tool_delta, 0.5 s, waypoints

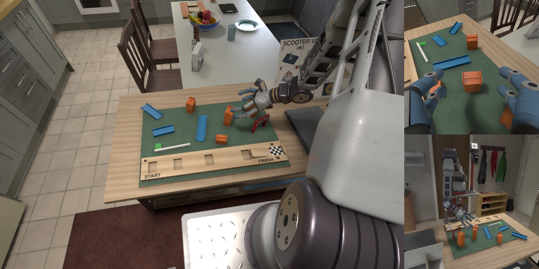R 166 576 566, -72 62 32, 40 -1 91, 95, tips 18 -55 147, 18 55 147, -18 56 147, -18 -56 147. Base. Head -8 55. Camera 736, 0 82 57, 100 0 0

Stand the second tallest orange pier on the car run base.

R493501510505499497501t500501500i500500500m500499500r500500500 B500500500
